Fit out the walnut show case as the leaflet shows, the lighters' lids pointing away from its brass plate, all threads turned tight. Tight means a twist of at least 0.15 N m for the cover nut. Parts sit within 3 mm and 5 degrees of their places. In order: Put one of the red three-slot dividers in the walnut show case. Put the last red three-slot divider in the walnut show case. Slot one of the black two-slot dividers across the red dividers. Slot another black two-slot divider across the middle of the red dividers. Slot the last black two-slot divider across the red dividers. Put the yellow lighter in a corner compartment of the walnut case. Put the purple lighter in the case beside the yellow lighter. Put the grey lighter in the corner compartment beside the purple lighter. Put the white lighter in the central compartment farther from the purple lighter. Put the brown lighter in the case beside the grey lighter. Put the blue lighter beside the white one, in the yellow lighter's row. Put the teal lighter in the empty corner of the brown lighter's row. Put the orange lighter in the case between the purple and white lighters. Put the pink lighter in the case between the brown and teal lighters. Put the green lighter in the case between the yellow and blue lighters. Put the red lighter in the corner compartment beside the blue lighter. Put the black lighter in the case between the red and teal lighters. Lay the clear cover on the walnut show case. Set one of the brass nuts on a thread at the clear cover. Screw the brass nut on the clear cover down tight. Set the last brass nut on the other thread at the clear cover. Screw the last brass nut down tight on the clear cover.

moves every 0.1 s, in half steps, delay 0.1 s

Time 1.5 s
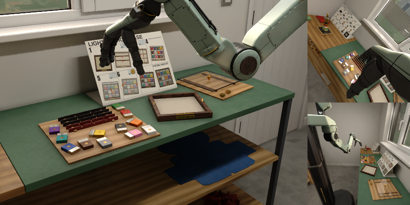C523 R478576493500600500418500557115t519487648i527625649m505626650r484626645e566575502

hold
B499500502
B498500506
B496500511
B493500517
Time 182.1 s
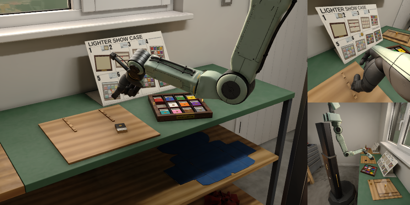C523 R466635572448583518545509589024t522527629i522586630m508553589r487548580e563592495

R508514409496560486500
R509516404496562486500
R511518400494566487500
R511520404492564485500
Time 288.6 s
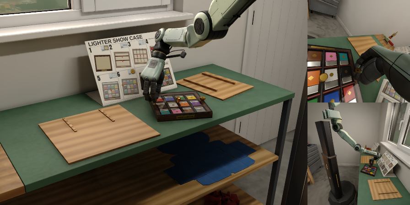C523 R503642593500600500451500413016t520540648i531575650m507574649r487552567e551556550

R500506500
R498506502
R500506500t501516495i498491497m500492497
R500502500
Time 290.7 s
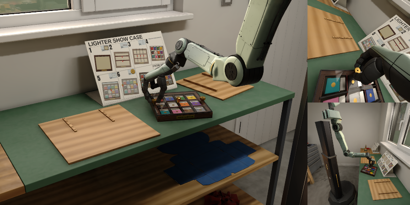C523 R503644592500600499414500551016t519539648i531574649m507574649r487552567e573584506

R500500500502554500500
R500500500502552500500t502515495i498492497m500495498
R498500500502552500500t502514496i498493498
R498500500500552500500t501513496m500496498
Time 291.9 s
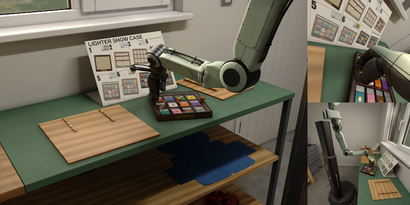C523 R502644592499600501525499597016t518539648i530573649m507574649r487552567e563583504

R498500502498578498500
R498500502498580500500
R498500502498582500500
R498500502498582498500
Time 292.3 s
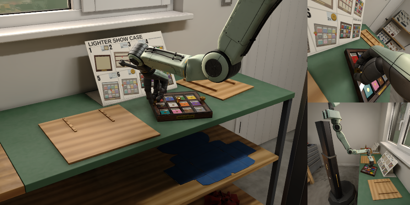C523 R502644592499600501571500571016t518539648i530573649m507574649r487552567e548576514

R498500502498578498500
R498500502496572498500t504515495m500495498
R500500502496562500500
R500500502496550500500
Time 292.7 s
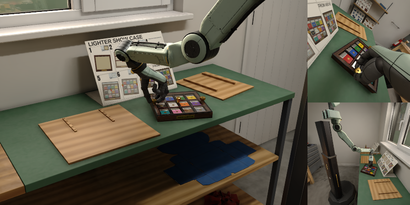C523 R502644592500600502598500522016t518539648i530574649m507575649r487552567e535564528

R500500502496546500500t504518495i499491497m500492497
R500502502498534500500t504519494i499490497m500491497
R500500502498516500500t504520494
hold
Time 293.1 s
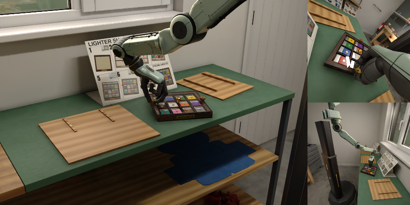C523 R502644592500600502600500493015t518540648i531573649m507575649r487552567e529555535

Rt505518494
Rt505516495i498492497m500493497
R502502502496498500500t502508498i499496499m500497499
R502500502496494500500t499500500i501500500m500500501
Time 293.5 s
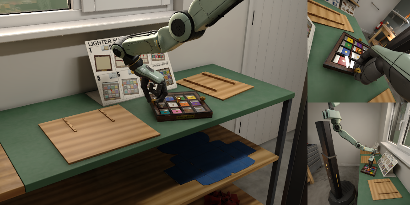C523 R502644592500600501600500493015t518540648i531573649m507574649r487552567e529554536

R500500502498480502500i500501500m500501500
R500500500498462502500t500500499
R502500498498450500500t501500500i500502500m500500499
R502500496500442500500t501499500i500502500m500501499
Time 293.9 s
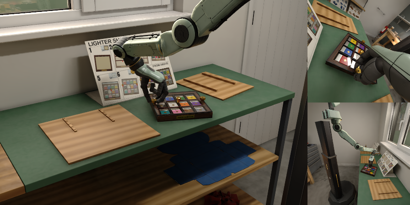C523 R502644593500600500598500518019t518538648i531575649m507576649r487552567e535563528

R500502496500434500500t500498500i500503500m500503500
R502502498500426500500t500498500
R502502498502422500500
R502502496502420502500m500499500
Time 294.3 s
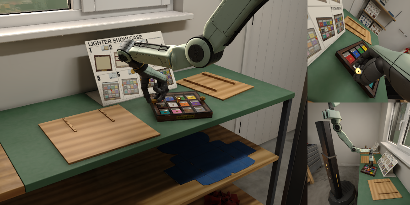C523 R502643593500600499580500561024t518536648i531577649m507579649r487552567e548576515

R502502496500418502500m500498500
R502502498500420500500t501499500i500501500m500499500r500498505
R502502500500424500500
R502502500500428502500t501498500m501501500r500499506
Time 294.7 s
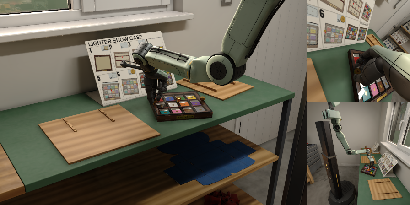C523 R502643592501600499531500595024t518535648i531578649m507578649r487550569e563583505

R502502498500432502500r500499506
R502502498500438502500
R500502500500442502500r500499504
R500502500500444502500r500499503
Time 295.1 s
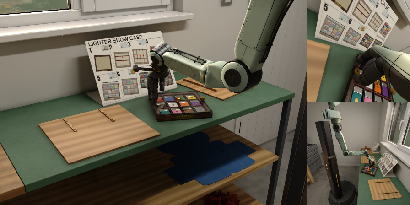C523 R502644592501600500476500597026t519533648i531578649m508579649r487549577e571585500

R500500500500446504500
R502502500500448502500r500500502
R502502500498450502500
R500500502498450502500
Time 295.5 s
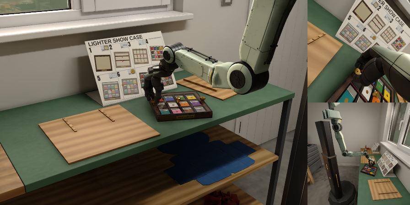C523 R502644592500600500440500580026t519533648i531578649m508579649r487548579e574585500

R500500502498450500500i500501500
R502502500498448500500
R502500500500444502500
R500500500500440502500
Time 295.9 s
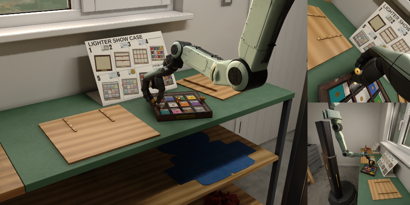C523 R502644592500600500416500554027t519533648i531579650m508579649r487549580e573584506

R500500502498438500500
R500500502498434500500
R500500502498430500500
R500500500498424498500
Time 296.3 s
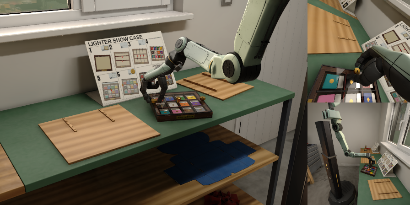C523 R502644592500600501400500508027t519533648i531579650m508579649r487549580e569580519

R500498502498420498500
R500498502498422500500
R500500500498426500500
R500500498498430498500
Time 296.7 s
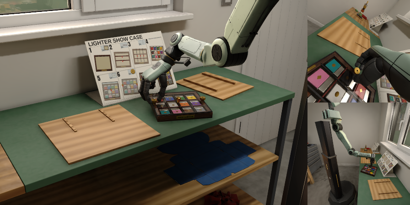C523 R502644593499600501413500451027t519533648i531579650m508579649r487549580e561570536

R500498500498436498500
R500498500498442498500
R500498498500454498500t500502500i500498500m500499500
R500498500500474498500t501504500i499499500
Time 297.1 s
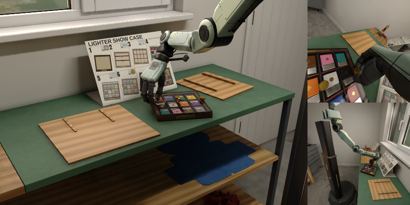C523 R502644593499600500447500415026t519534648i531579650m508579649r487549580e552558549

R500498500500490498500t500500501i500501500m500500501
Rt501500500i500501500
R500500498t501509498i500495499m500496499r500500498
Rt500501500i500500501m500499500r500499500
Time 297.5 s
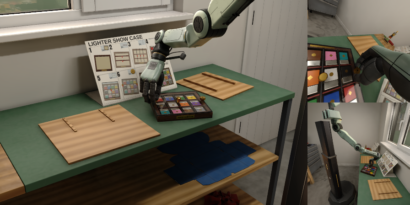C523 R502644593500600500451500413025t520535649i531579650m508579650r487549580e550555551

Ri500501500r500500501
Rt499496501i500500501r500500501
Ri500499500
Rt500499500
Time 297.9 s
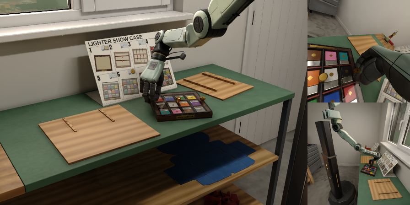C523 R502644593500600500451500413024t519535649i531577650m508577650r487548580e550555551

R500500498
hold
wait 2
R500498502500498500500t500503500i500497500m500497500
R502498502t500504499i500498499m500498499
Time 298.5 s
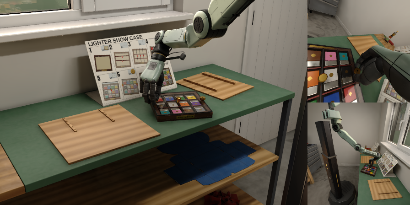C523 R502644592500600500451500413023t519535649i531577650m508577650r487548580e550555551

R502498500t501512497i499494499m500494498r500500497
R502500500500504500500t502519494i498491497m500491496r500500496
R502498500500522500500t502516495i499492498m500492497
R502498498500542500500r500500497
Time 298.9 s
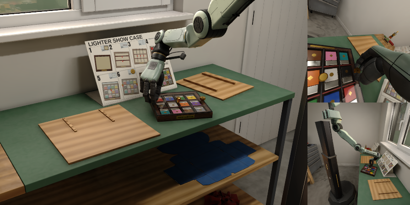C523 R502644593500600500449500414016t519540648i531575650m508574649r487548577e552558549

R502498498500550500500t502516495i499491497m499492497r500500497
R502498498500558500500t503518494i498491497m499491496r500500497
R500498498500566500500t503520494i498490497m499490496r500501497
R500498498500572500500t504521493i498490497r500501497
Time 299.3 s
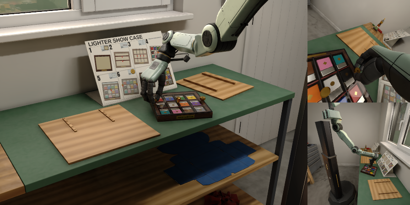C523 R503644593501600500419500442015t519540648i531574649m508574649r487549573e561570537

R500498498500578502500t503520493r500501497
R500498498502582502500t503519494m500493497r500501497
R500498498502580500500t503517495i498491498m500494498r500501497
R498498498502576500500t503515495i498492497r500501498
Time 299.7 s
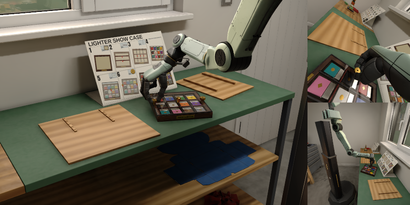C523 R503644592501600499400501504015t519540648i531574650m507573649r487550569e569580519

R498498498502570502500t503514496i499492498m500495499r500502498
R498498498502566502500t502512497i499494498m500496499
R498498498502562500500t502511497
R498500500502558500500t502510497i499495498m500497498
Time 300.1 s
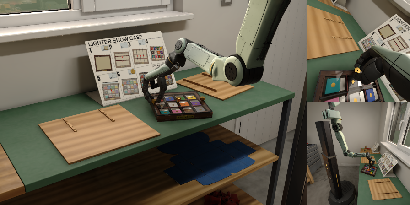C523 R503644592500600499415501552015t519539648i531574650m507573649r487552567e573584506

R498500500502556500500t502508498i499496499m501498499
R498498500502554500500t502508498
R496498500502552500500t502509497i499495498
R496500500502552500500t502510497i499494498m500496498
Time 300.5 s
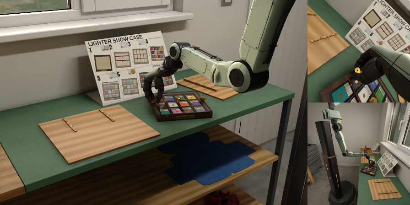C523 R503644592500600499439501579016t519539648i531575650m508574649r487552567e574586500

R496500500502552500500i499495499m500497499
R496498500502552500500t503513497i499494499m500496499
R496498500500554500500t503516495i498492498m500494498
R496498502500558498500
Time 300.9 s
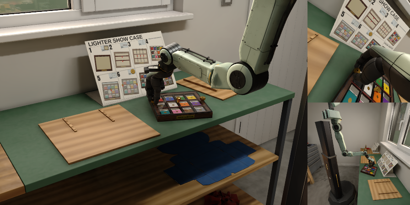C523 R503644592500600500474500597016t519539648i531574650m508574649r487552567e571585499

R496498502500560498500t503513496i498494498m500495498
R496498502502564498500t503510497i499495498m500497498
R496498502500570498500t503509498m500498499
R496498502500574500500
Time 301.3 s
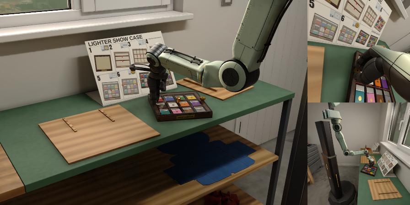C523 R502644592500600500521500598016t519539648i531574650m508573649r487552567e563583504

R496498504500578498500t503512497i499494498m500496499
R496498504500582498500t503514496
R498498504500582498500
R498498504500580498500
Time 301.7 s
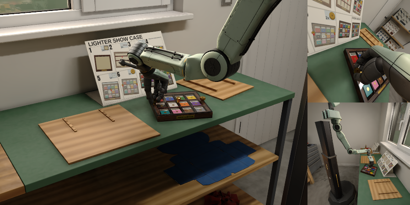C523 R502644592499600500573501569016t519539648i531574649m508573649r487552567e548576515

R498498504500576498500
R498498504498570498500
R500498504498560498500t504512497
R500498504498550498500
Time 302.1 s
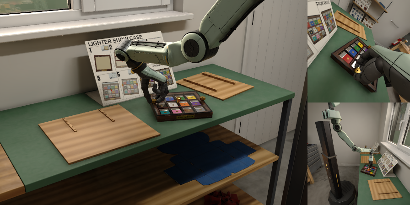C523 R502644592500600500599500516016t519539648i531574649m508573649r487552567e535563528

R500500504500546500500
R500500504500530500500
R502498504498512500500
hold
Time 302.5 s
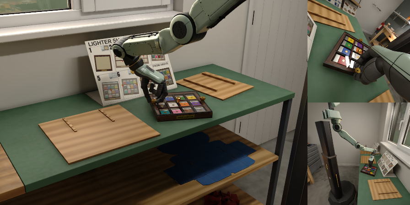C523 R502644592500600500600500493016t519539648i531574649m508573649r487552567e529555536

R500500504500500500500
hold
Rt503510498i499496499m500497499
R502500504500496500500t501504499i499498500m500499500
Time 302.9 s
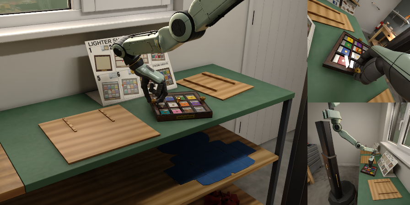C523 R502644592500600500600500493016t519539648i531574649m508574649r487552567e529555536

R502500504500492500500t500499500i500501500m500501500
R500500502500478500500
R500498502500460500500i500501500m500501500
R500498500502448500500t501500500i500501500
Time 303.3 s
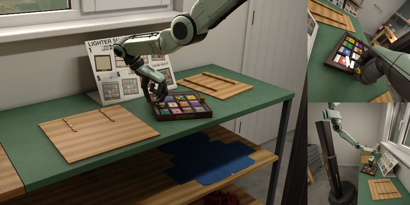C523 R502644592500600499600500505019t518537649i531575649m508575650r487552567e533561531

R500500498502438500500t500498500i500503500m500502500
R500500498502432500500t500497500m500503500
R502500500502426500500m500503499
R502502500500420500500r500499502
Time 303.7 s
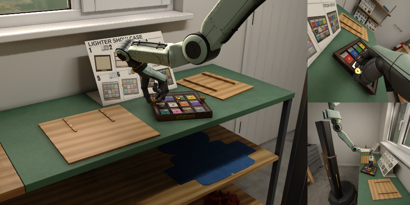C523 R502643592500600500586500551024t519535649i531578649m508578650r487552567e545574517

R502502498500418500500m500501500r500497507
R502500498502420502500i500501501r500496508
R502500498502422502500r500497508
R500502500502424502500i500501500r500499506
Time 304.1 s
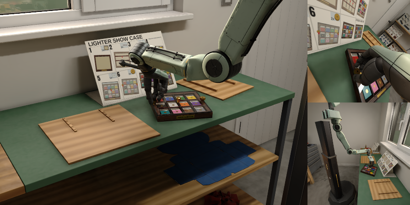C523 R502643592501600499534500594026t519534649i531579650m508579650r487548575e561582506

R500502500502430502500
R500502500500434502500r500501503
R500500500500438502500t501499500
R500500500500442502500r500500501
